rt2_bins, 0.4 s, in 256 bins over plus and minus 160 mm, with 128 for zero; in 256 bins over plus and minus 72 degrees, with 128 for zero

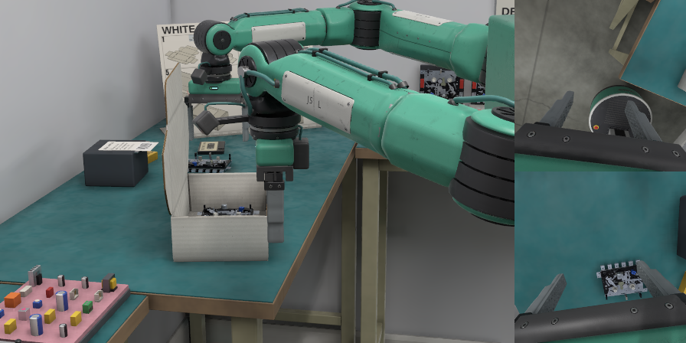R 647 -427 97, 0 -1 -100, 99 -15 0, 109. L 536 279 142, 0 0 -100, -1 -100 0, 80. Base. Camera 549 1372 524, 1 -96 -27, -100 0 -2

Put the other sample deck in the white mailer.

0 146 69 118 128 129 125 1 128 128 128 128 128 128 70 128 128 128
